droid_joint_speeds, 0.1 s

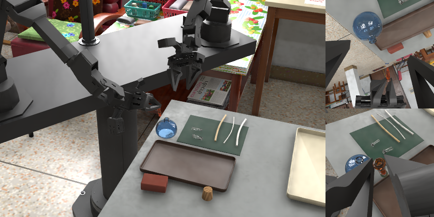R joints 27 24 106 81 44 41, 446 -113 148, 12 83 -54, 94 9 34, 13. L joints 55 20 108 153 -8 168, 378 33 134, 45 -54 -70, 87 10 48, 66. Camera 1328 -737 860, -67 49 -55, 58 81 2

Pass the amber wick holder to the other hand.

[0.03, -0.03, 0.13, 0.11, -0.10, 0.53, 0.96, 0.05, -0.19, 0.26, -0.05, 0.01, 0.04, 0.00]
